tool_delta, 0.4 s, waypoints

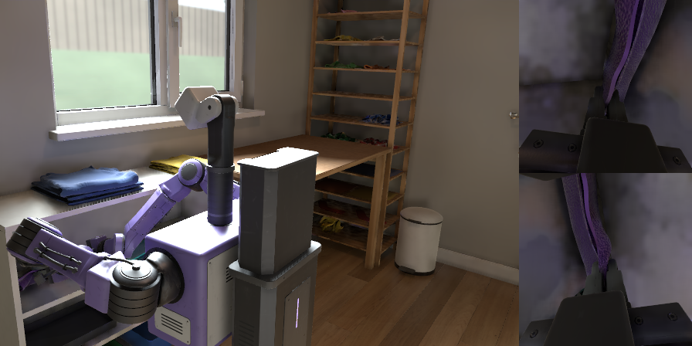R -602 676 1354, -83 39 40, -31 -92 25, 9. L -693 675 1238, -84 38 40, 30 92 -25, 9. Base. Camera 1243, 1 25 97, 100 -3 0

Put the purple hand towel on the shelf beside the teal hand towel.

R510497498499501499492 L491503498500500500499 B500500500
